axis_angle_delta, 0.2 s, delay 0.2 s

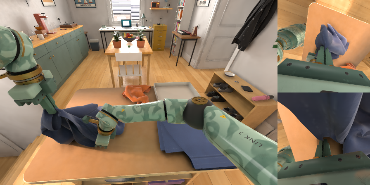R 439 159 19, 1 33 -94, 100 -3 0, 2. L 449 282 245, 1 0 -100, 100 9 1, 3. Base. Head -3 38. Camera 177 -4 526, 78 -3 -62, -4 -100 0

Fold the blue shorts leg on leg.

right position: 0.0 -0.4 0.9; gripper: 0.3
left position: 0.0 0.0 0.1; gripper: 0.0
base: 0.0 0.0 0.0
